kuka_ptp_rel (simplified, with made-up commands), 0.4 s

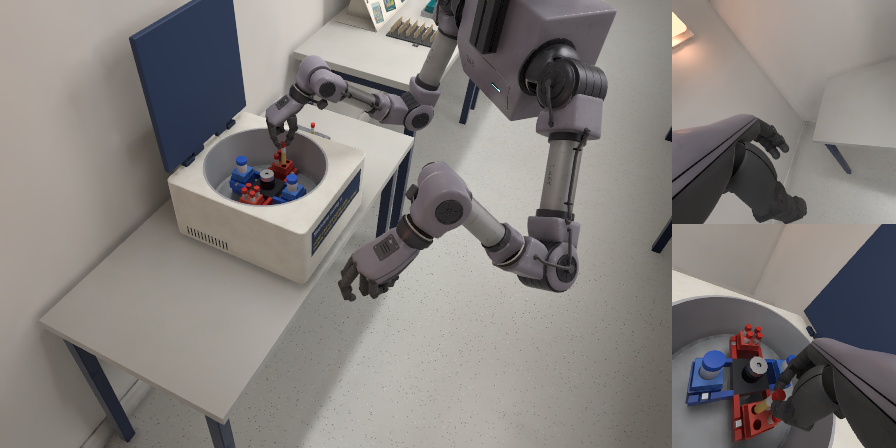R joints 7 3 114 5 -84 -3, 500 -274 231, 0 0 -100, 100 8 0, 3, tips 15 33 124, 21 58 125, 5 45 63, -12 43 56, -28 40 51. L joints 19 40 122 38 -98 20, 504 400 401, 0 1 -100, -100 0 0, 62, tips 15 -8 125, 24 -85 125, 5 -85 126, -11 -40 66, -27 -38 59. Torso joints 527. Base. Camera 785 957 1183, -25 -66 -71, -95 31 4

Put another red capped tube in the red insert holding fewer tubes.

R: PTP_REL {A1 -1.02, A2 -0.06, A3 -1.19, A4 -0.08, A5 2.70, A6 -0.23}
R: GRIP(0.6)
